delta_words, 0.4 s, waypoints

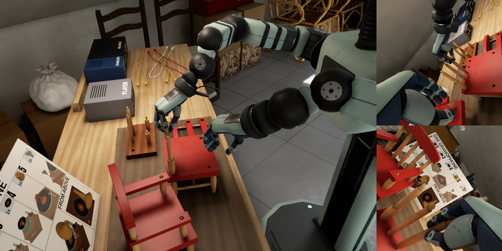R -89 492 657, -17 98 -8, -87 -18 -47, 4, tips 13 28 105, 21 43 106, 6 47 105, -9 36 48. L 54 429 496, -17 98 12, 81 21 -54, 20, tips 13 -23 105, 18 -56 106, 4 -56 105, -10 -56 102. Base. Camera 714, -3 59 80, 100 6 0

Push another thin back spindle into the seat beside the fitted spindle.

R down 11 away 1 close 4t501509498i499496499m500495498r500500500 L open 1t500500500i500500500m500499500r500500500
